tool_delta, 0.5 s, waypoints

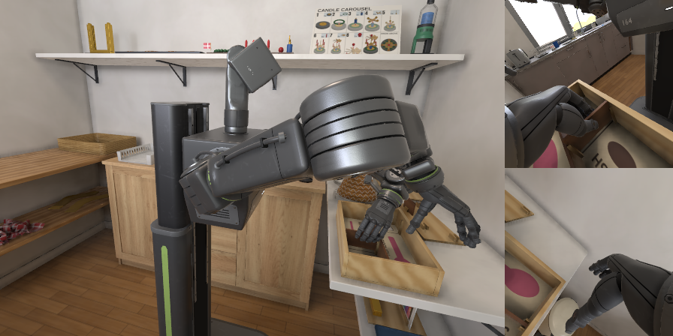R 396 257 466, 0 100 0, 97 0 -26, 81, tips 13 -10 103, 18 89 104, 3 90 105, -11 90 102, -24 88 86. L 324 365 639, -32 94 11, 54 8 84, 1, tips 13 -34 104, 18 -49 105, 3 -45 105, -11 -41 102, -23 -43 91. Base. Camera 422, 1 27 96, 100 -4 0

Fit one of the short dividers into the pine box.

R500500500500500500500 L496501511500500500504t500502500i500498500m500498500r500497500l500497500 B500499500
